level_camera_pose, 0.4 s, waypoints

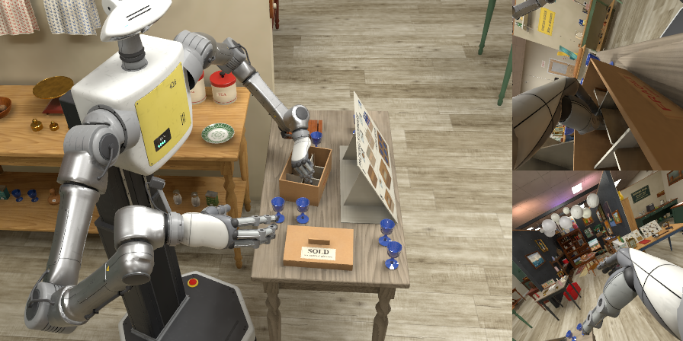R -64 828 800, 59 43 69, 79 -14 -59, 104, tips 9 -10 133, 25 112 135, 7 113 135, -11 113 131. L 120 1379 1496, 47 83 -31, 40 12 91, 0, tips 18 -46 134, 18 -59 135, 7 -48 68, -11 -46 60. Base. Camera 2238, -4 66 75, 100 6 0
R484707450559543569579486441104t500500500i500500500m500500500r500500500 L530845624547583469540512591000t500500500i500500500m500500500r500500500 B500500500

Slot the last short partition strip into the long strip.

R484707450559542569579487441104 L530842624t500502500i500497500m500501500
